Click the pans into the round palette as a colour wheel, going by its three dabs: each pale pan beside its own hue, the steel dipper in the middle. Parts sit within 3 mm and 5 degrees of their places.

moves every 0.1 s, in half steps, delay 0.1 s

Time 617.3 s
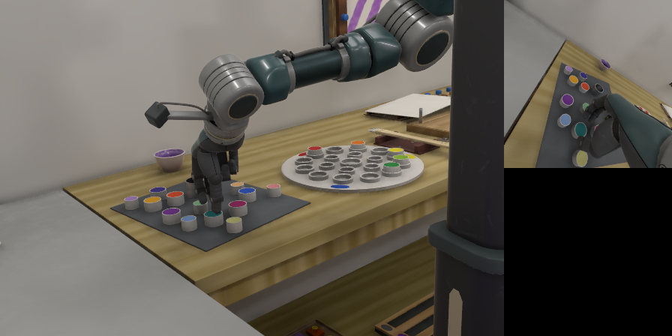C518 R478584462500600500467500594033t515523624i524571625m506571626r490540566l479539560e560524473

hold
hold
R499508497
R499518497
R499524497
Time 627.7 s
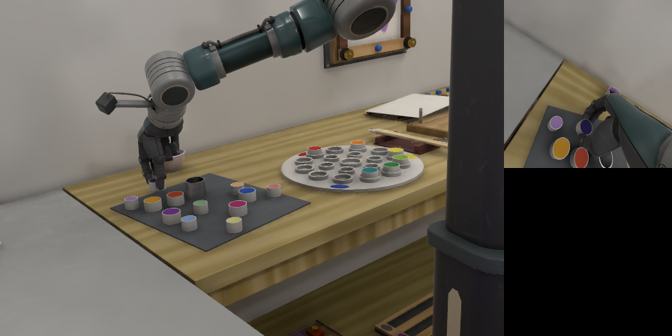C518 R451582496500600500458500591023t515528624i524567625m506567625r490540562l479539556e541510481

R580458510r500500497l500500498e581498556
R601474513m500490497r500500497l500500498e598504550
R606484513e602504543
R606494513r500501498l500501498e603500535
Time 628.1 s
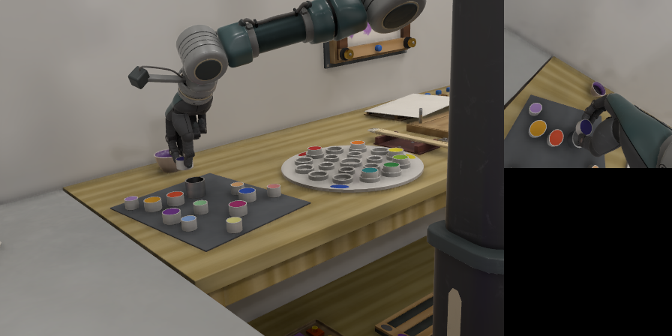C518 R469575499500600500459500591023t515528624i524567625m506567625r491540559l479540553e559510491

R604498512e601498529
R604498512e600492524
R606500513r499501499l500501499e600490519
R604502512e600484515
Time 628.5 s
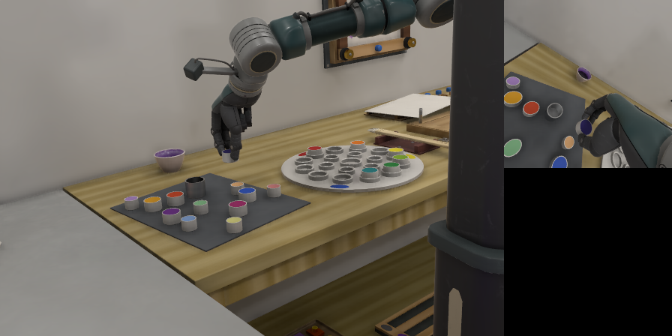C518 R490575501500600500458500591023t515528624i524567625m506567625r490541557l479541552e580509496

R604504512e600482507
R601506513r500501499l500501499e598478502
R601510513e596476498
R595516512e589476494
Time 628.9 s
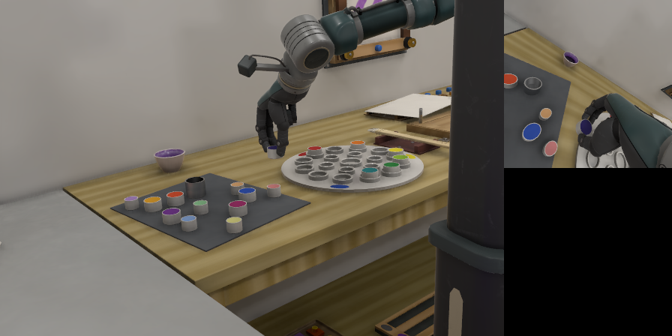C518 R511576504500600500458500591023t515528624i524567625m506567625r490542556l478542551e600505497

R586520508e578478490
R564526505e555486488
R542528504e532494489
R520528502e514502492
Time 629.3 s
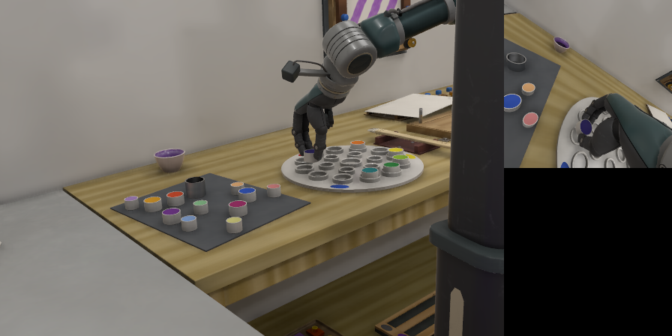C518 R525581506500600499458501591023t515528624i524567625m506567625r490542556l478542551e611502494

R504520500e503504495
R499512497e498504499
R499506497
hold
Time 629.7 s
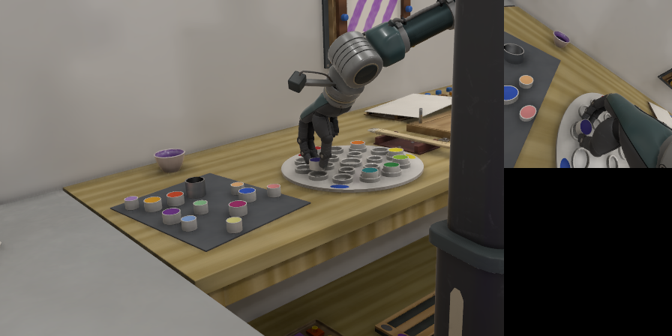C518 R526584506500600499458501591023t515528624i524567625m506567625r490542556l478542551e611503494

hold
hold
R499504497
R499512497
R499516497
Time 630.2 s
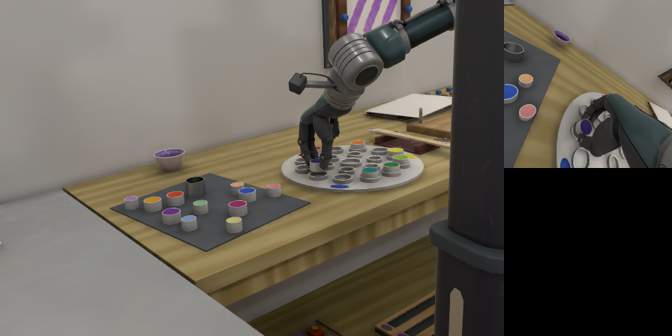C518 R526585506500600499458501591023t515528624i524567625m506567625r490542556l478542551e611503494

R499516497t501515496i498492498m500492497r500501500
R498512496t500505499i499497499m500497499r500501500
R499508497t500499500i500501500m500501500r500499500
Ri501502500m500502500r500499500
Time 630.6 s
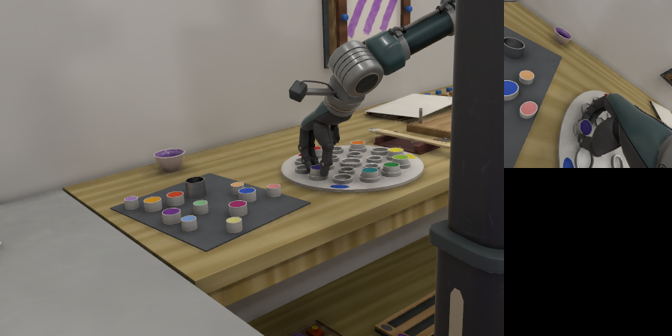C518 R526588506500600500458500591025t515526624i524567625m506566625r490543556l478542551e611504493

Rt500499499i501503500m500503500
R499498497t500499500i500503500m500504501
R499492497502500501500t500498500m500504501
R499482502503500502500
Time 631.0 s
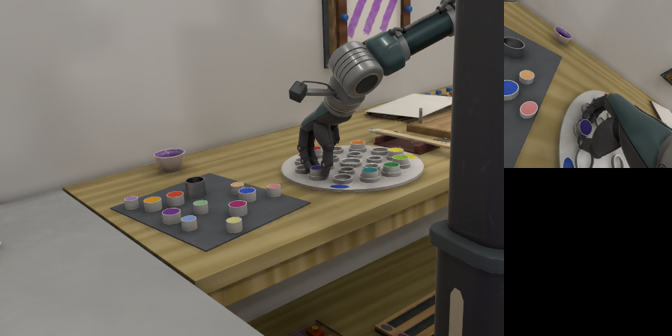C518 R526587506500600500458500591031t515524624i524570625m506570625r490542556l478542551e611504493

R497474505505500503500r500499502l500499502
R491476520511500504500t500499500r500499504l500499503
R486488531513500505500t500499500l501498506
R489510526510500503500t500499500i500501500r500499506l500499504e490502501
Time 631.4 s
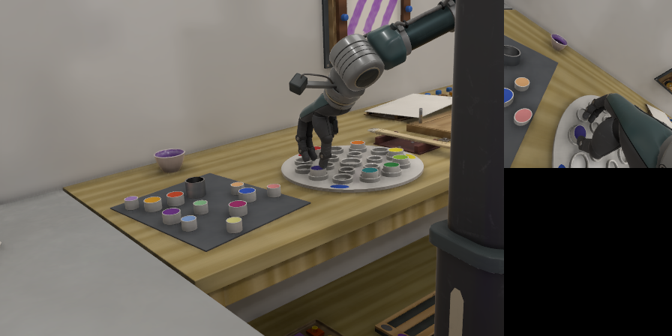C518 R524583510497600506458493591033t515523624i524571625m507571625r490541560l478541554e611504493

R495526513l500500503e489506498
R499532502r500500504l500500502e491510495
R504540500r500500502e495514493
R506542501t502501501r500500502
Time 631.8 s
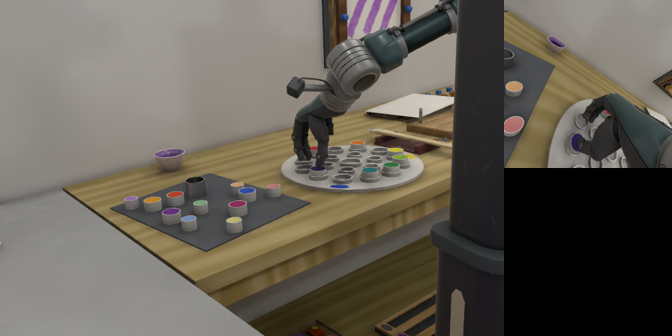C518 R523585512496600507458492590035t513522623i524571625m507571625r490540564l478540558e610504494

Rl500500501
R507540504t503500502
Rl500499501
Rt504501503l501499501
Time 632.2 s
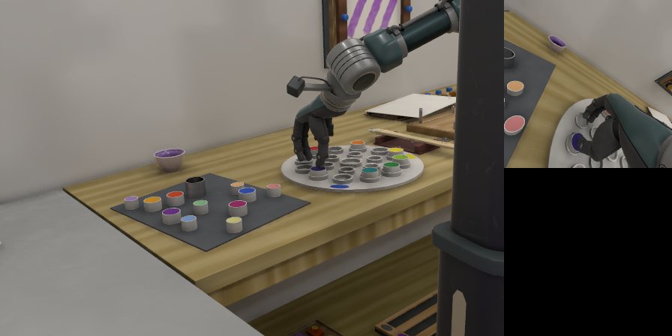C518 R523585512496600505458494590035t513522623i524571625m507571625r490540566l478540559e610503494

R506528501
R506506501t504501503
R499484497507494500500t502500501m500499500
R488466488504480500500i499499501
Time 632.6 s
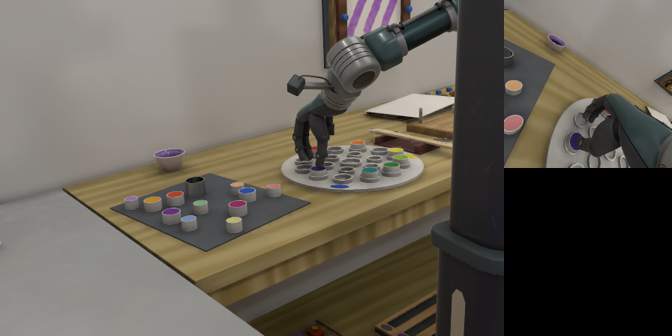C518 R524584512497600506457494590034t517522626i524571625m507571625r490540566l479539559e611503494

R471456474503466499500t499501499e503472518
R458464461501460498500t499500499i500499500e489474523
R448476454499458497500t499500499e475482523
R444486453499458497500e467488520
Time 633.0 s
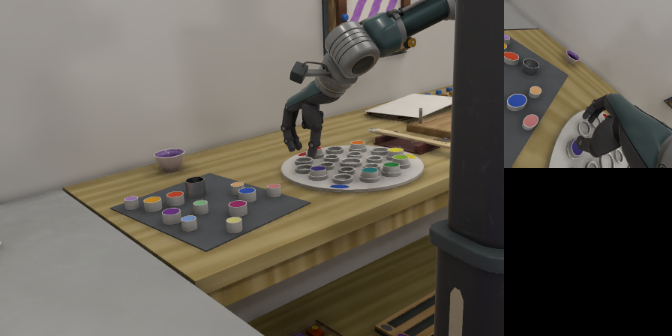C518 R516577506497600505436494576033t516523625i524570625m506571625r490540566l479539559e609499498

R443494455499458497500
R442498452498458496500
R442500452497458498500
R443502451497456498500
